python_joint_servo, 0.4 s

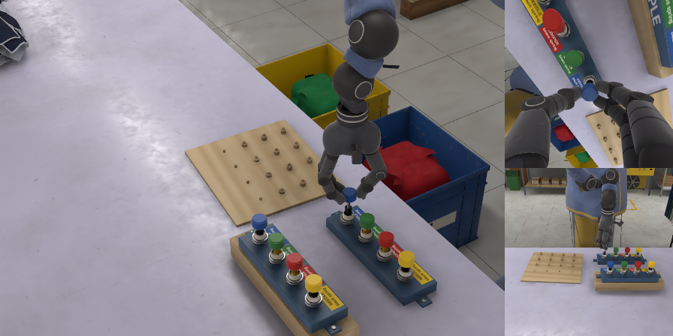R joints -17 133 3 122 -53 25 -153, 578 -519 1015, 0 1 -100, 36 -93 -1, 19, tips 0 -23 176, 15 20 178, -15 18 178. Torso joints 626. Base. Camera 1848 -162 2124, -71 -32 -62, -38 92 -4
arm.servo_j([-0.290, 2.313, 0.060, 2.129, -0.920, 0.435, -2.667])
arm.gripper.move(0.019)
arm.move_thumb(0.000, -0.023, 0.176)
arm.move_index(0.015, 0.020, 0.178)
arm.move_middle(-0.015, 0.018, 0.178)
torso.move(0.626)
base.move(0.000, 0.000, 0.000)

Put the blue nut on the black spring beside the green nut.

arm.servo_j([-0.293, 2.309, 0.057, 2.131, -0.917, 0.428, -2.667])
arm.gripper.move(0.005)
arm.move_thumb(0.000, -0.011, 0.172)
arm.move_index(0.015, 0.012, 0.175)
arm.move_middle(-0.015, 0.009, 0.175)
